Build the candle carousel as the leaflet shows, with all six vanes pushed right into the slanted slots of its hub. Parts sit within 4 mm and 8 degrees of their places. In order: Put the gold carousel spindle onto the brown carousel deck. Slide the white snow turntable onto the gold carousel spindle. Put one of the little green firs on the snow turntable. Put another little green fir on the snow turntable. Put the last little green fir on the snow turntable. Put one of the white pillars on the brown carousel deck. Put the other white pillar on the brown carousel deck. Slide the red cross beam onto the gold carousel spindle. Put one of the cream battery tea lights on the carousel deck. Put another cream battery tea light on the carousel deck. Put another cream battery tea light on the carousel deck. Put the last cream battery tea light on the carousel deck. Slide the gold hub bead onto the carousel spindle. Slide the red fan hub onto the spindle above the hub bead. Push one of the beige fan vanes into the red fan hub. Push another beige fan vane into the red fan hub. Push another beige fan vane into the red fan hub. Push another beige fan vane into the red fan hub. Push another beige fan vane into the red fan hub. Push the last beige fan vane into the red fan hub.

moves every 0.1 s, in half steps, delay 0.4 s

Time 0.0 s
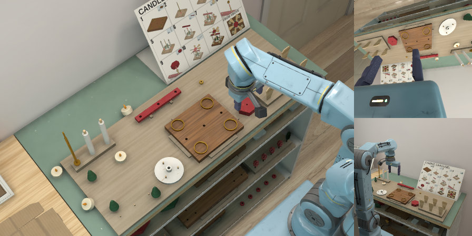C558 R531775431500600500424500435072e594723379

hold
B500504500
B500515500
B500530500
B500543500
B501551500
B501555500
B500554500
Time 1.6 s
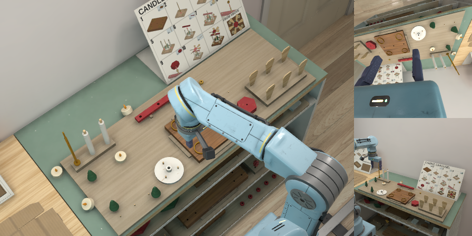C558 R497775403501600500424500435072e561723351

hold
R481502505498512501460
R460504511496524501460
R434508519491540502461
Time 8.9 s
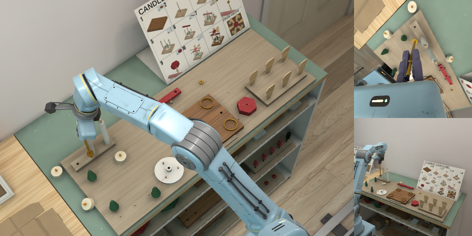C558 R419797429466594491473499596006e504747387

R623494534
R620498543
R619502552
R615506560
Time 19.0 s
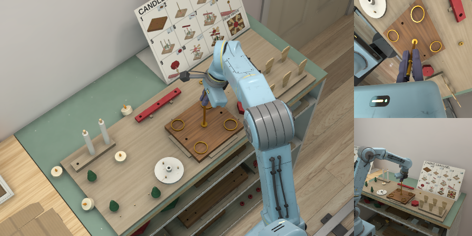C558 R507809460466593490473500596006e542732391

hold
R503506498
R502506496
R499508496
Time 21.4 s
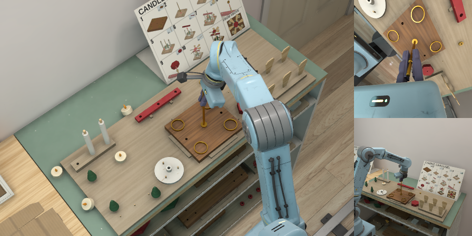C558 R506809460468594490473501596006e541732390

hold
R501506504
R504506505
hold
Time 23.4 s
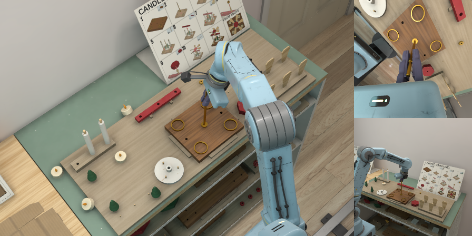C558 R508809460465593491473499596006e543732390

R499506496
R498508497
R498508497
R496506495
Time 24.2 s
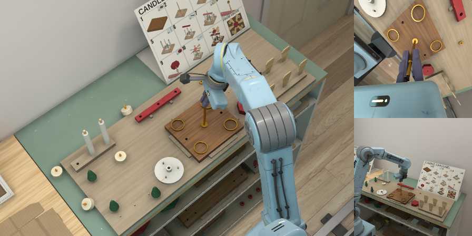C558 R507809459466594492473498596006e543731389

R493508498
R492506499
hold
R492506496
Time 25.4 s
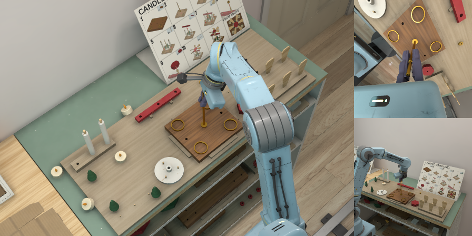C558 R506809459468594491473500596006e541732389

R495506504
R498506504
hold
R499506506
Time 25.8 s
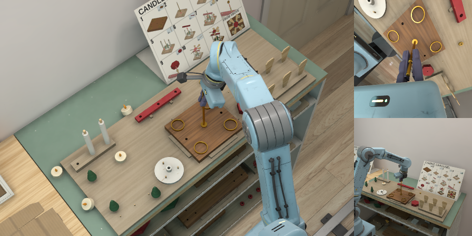C558 R506809460468594491473500596006e541732390

R499506506
R502508506
hold
R502506506
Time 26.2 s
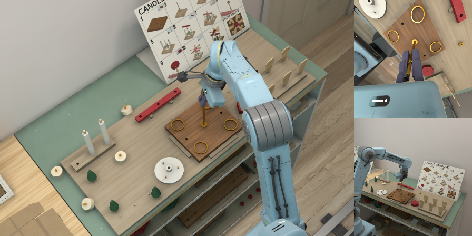C558 R506809460468594490473501596006e541732391

R504506505
hold
R505506504
hold
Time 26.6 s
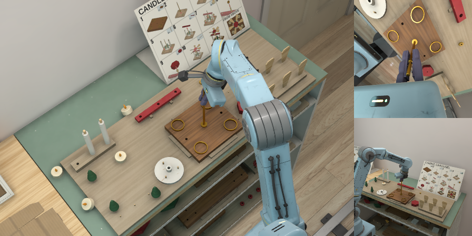C558 R506809460467594489473502596006e541732391

R504506502
R507506502
hold
R506508501
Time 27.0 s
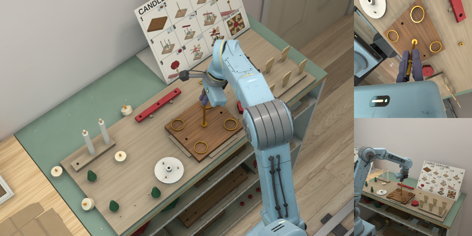C558 R507809460466593489473501596006e542732392

hold
R503506500
R504506499
hold
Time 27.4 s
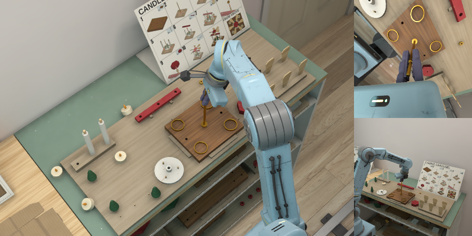C558 R507809460465593489473501596006e542732391

hold
R502508499
R502508496
R500506497
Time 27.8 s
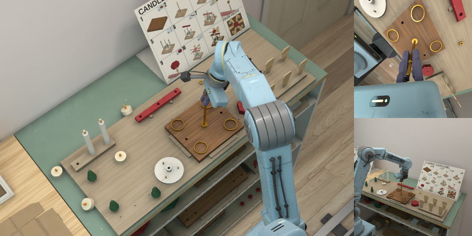C558 R508809460465593490473500596006e542732390

R500506497
R498508497
R498506497
R496506498
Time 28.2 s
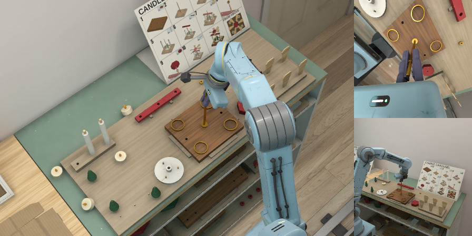C558 R508809459465593491473499596006e543732390

R496506498
R494508499
R494506499
R496506501
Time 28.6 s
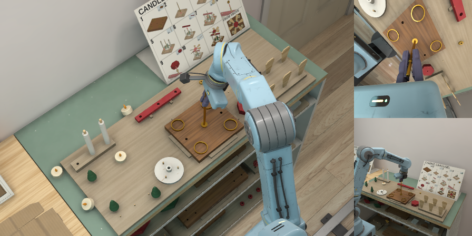C558 R507809459466594492473499596006e542731389

R497506502
R498506501498502501500
R498506501498504501500
R497508500500500503500
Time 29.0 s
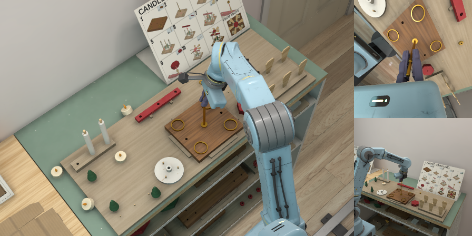C558 R507809459468594491473499596006e542732389

R499506498498494501500
R499506498498494501500
R497508500
R497506500500504500500
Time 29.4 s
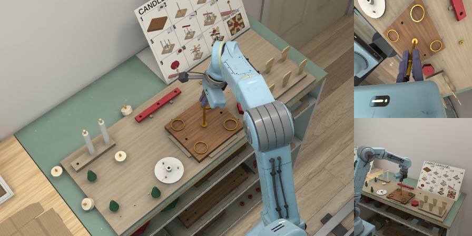C558 R507809460467594491474500597006e542732390

R500506500500508500500
R500506500500504503500
R499508498498496501500
R499508498500492500500
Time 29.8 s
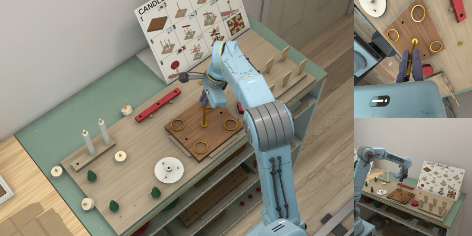C558 R507809460467594490472500596006e542732390

R499506498
R497506500498504501500
R497506500500508500500
R496506498500504500500
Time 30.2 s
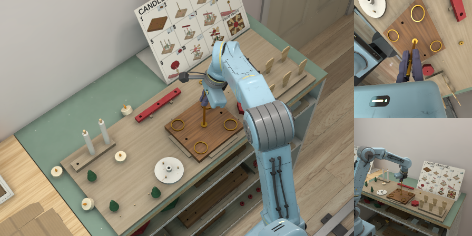C558 R507809460467594491472500596006e542732390

R496506498498496501500
R497508500498492501500
R497506500
R497506502498502501500
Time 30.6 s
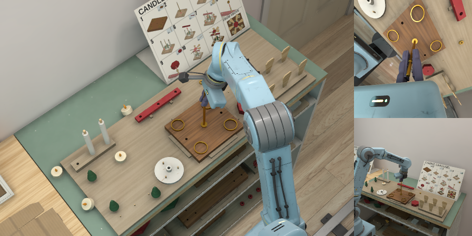C558 R507809459467594492474499597006e542732390

R496506501498506501500
R497508500500506503500
R500506500500500503500
hold
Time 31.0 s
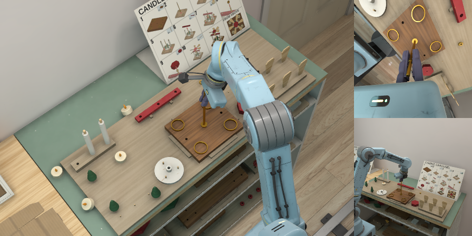C558 R507809460468594490471500596006e542732390

hold
R500500500500500500500
hold
hold
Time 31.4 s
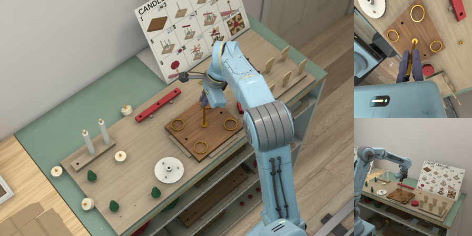C558 R507809460467594491473500596006e542732390

hold
hold
R500500500500500500513
hold
hold
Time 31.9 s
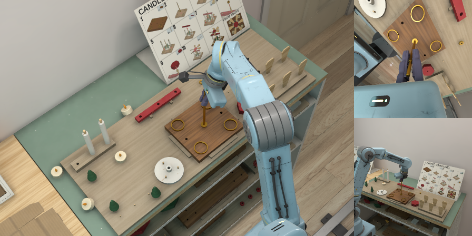C558 R507809460467594490473500596006e542732390

hold
hold
hold
hold
hold
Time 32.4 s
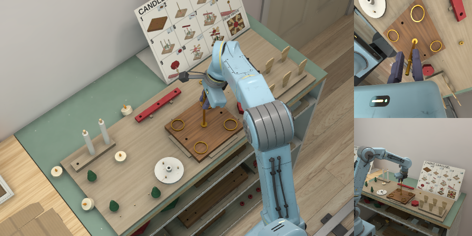C558 R507809460467594490473500596020e542732390

R499500498
R499500498500498500500
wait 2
R508494507
R519484511
R535470509
R543464494500498503514
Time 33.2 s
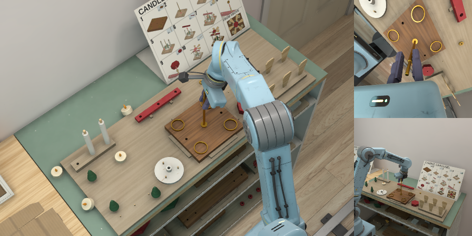C558 R507809460467594490473500596020e542732390

R537486453498490504500
R518518412496482508500
R479542402495478509500
R444554412493476511500
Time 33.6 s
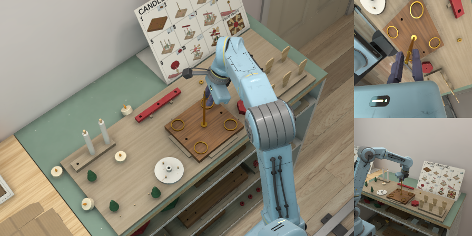C558 R511805461467594490472500596020e543732390

R416558428493476511500
R403558441495478509500
R398558447495478509500
R397558449494478512500
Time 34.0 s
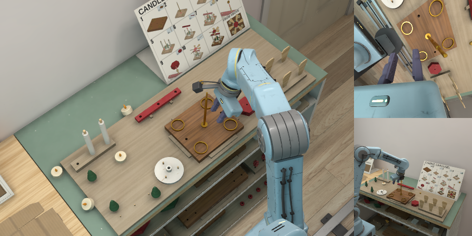C558 R514807446463592484462501592034e548728381

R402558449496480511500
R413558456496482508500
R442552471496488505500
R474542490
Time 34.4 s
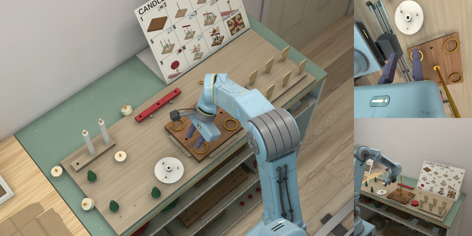C558 R494820432460588473446501584034e542729383

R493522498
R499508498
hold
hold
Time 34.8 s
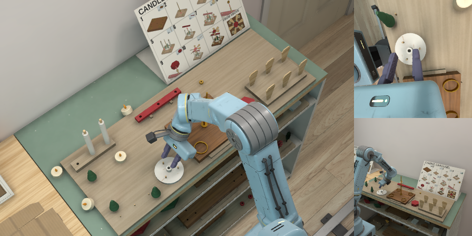C558 R476833423459584465436500577034e532734390

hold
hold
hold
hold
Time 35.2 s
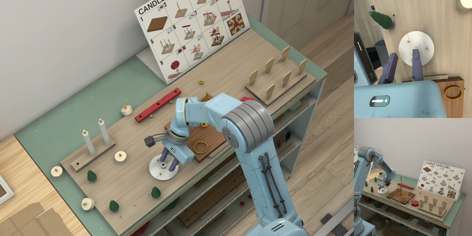C558 R475836422459584465436500576034e530736392

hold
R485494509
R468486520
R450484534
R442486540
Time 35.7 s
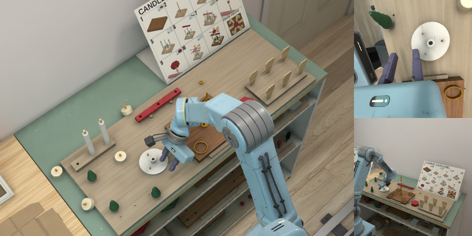C558 R475836422459584465436500577034e530736392

R458504528
R480520510
R495516504
R498506501
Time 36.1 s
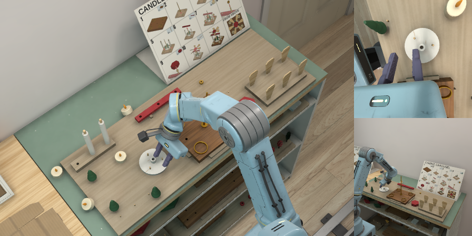C558 R469833426459584465436500576034e527737394

hold
hold
hold
hold
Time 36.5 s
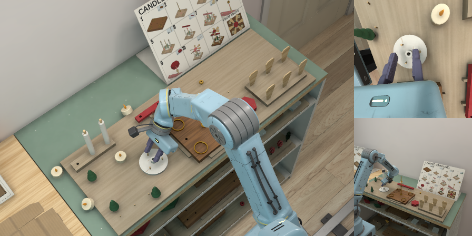C558 R463835430459584465436500576034e523741398

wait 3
R502518499
R505534496
R505540496
R503536498
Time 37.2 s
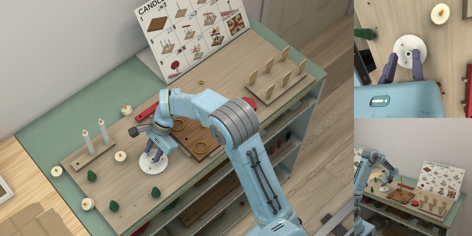C558 R463835430459584465436500577034e523741398

R502526496
R502514496
hold
hold
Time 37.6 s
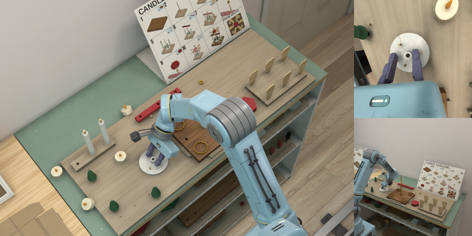C558 R464842430459584465436500577034e522743400

R500502500500500500467
hold
hold
R500502500
hold
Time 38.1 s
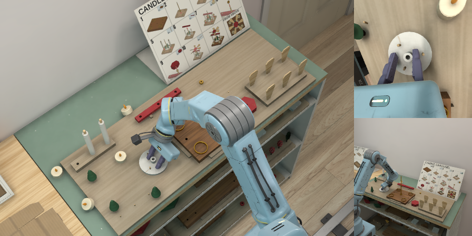C558 R464845429459584465436500577033e521744401

hold
hold
hold
R500480500
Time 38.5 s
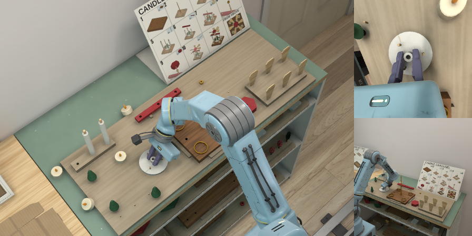C558 R464845429459584465436500577018e521744401

R504456502
R522432508
R542416518
R558404523
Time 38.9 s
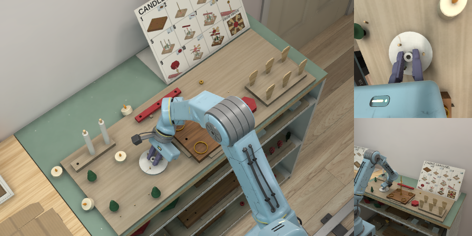C558 R464844429459584465436500577017e521744401

R567396527
R569394527
R569396527
R568396528
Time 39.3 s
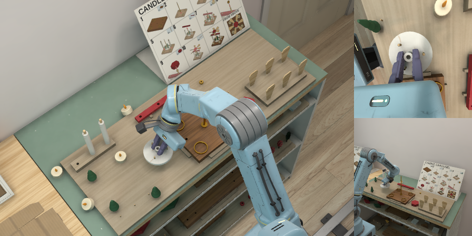C558 R470828432458584465436500577017e527738395

R568398528
R565406525
R558418523
R537462515
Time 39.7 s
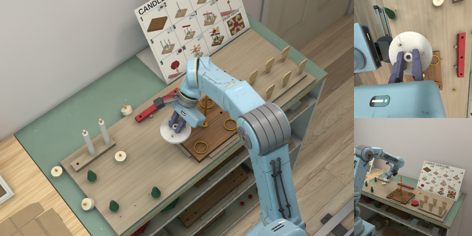C558 R485805438458584465436500577017e539732388

R516502508
R504514502
R501506502
hold
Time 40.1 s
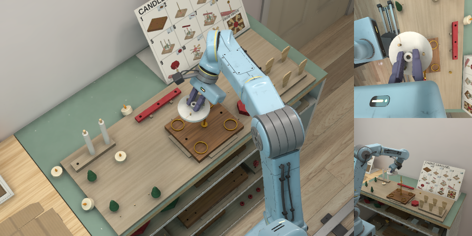C558 R499786443458584465436500577017e546729384

hold
hold
hold
hold
hold
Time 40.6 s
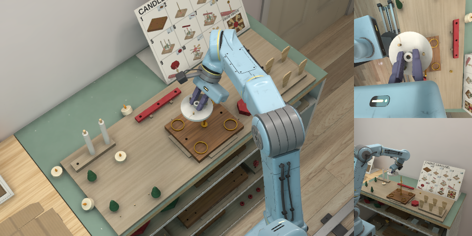C558 R500788443458584465436500576017e546729385

hold
R510502520
R522502541500498500500
R531502559
R532504564
R524510550
R513514530
R507510512
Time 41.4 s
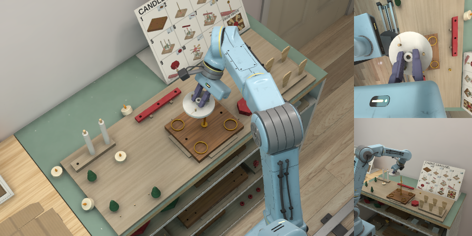C558 R502788448459584465435500576017e546731389

hold
hold
hold
hold
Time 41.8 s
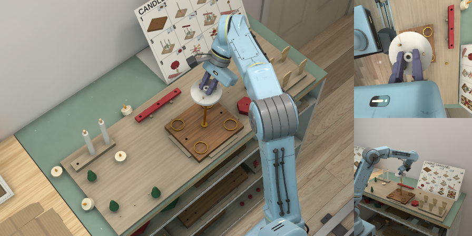C558 R507790458459584464435500576017e546735398

R500504500
R500508500
R500508500
R499508498
R498510501
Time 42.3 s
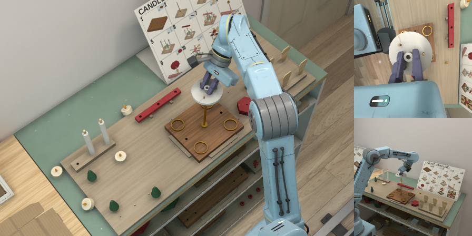C558 R508791459459584465435500576017e546735398

R498512501
R500512500
R500510500
R500510500
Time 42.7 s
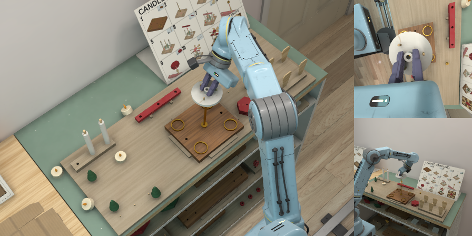C558 R508793459459584465435500576017e545735398

R500512500
R500510500
R498510501
R498510501
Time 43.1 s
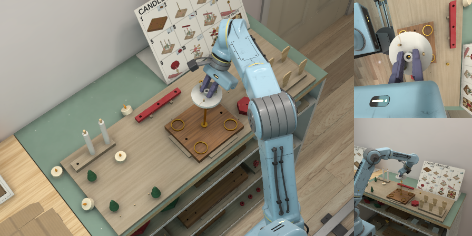C558 R508795459459584465435500576017e545735399

R500510500
R500508500
R500508500
R500508500
